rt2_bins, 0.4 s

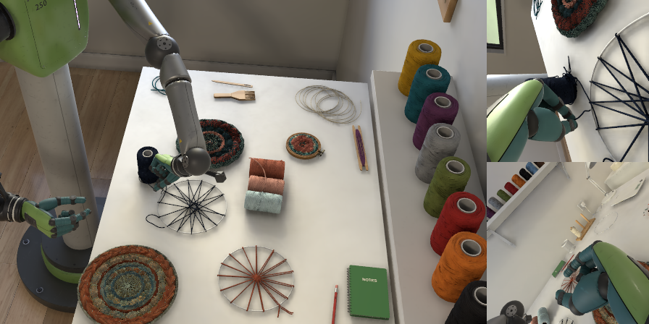R 471 -343 240, 53 85 -4, 85 -53 1, 13, tips 15 27 124, 15 66 125, 6 44 75, -10 40 66, -21 39 59. L 465 -65 47, -37 -47 -80, 67 -73 11, 0, tips 15 -42 124, 17 -51 126, 7 -45 63, -10 -43 56, -22 -42 51. Camera 1244 -955 1408, -34 59 -73, 85 53 4

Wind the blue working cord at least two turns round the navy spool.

0 128 128 128 128 128 128 221 128 128 128 128 128 128 128 128 128 128 128 128 128 128 128 130 156 125 105 123 76 255 128 128 128 128 128 128 128 128 128 128 128 128 128 128 128
